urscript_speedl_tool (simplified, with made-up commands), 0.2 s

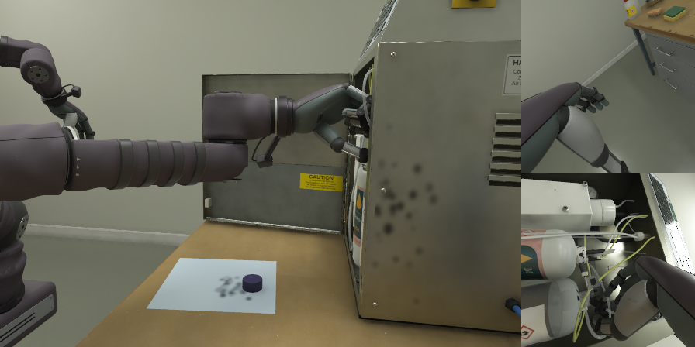R 192 54 565, 80 41 -44, 60 -57 56, 18, tips 15 18 140, 14 67 141, 7 35 80, -9 32 70, -22 32 63. L -538 129 1090, 0 100 0, -16 0 -99, 114, tips 15 24 137, 21 -109 141, 4 -109 141, -13 -110 136, -28 -111 118. Camera 309, 0 17 99, 100 -2 0

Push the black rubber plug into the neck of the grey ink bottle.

right: speedl(in_tool([-0.009, -0.001, -0.010, -0.15, 0.14, 0.26]), a=5)
right: rq_move(213)
right: set_thumb([0.000, 0.000, 0.000])
right: set_index([0.002, -0.005, 0.000])
right: set_middle([0.000, 0.000, 0.000])
right: set_ring([0.000, 0.000, 0.000])
right: set_little([0.000, 0.000, 0.000])
left: speedl(in_tool([-0.001, 0.000, 0.000, 0.00, 0.00, 0.00]), a=5)
left: rq_move(0)
left: set_thumb([0.000, 0.000, 0.000])
left: set_index([0.000, 0.000, 0.000])
left: set_middle([0.000, 0.000, 0.000])
left: set_ring([0.000, 0.000, 0.000])
left: set_little([0.000, 0.000, 0.000])
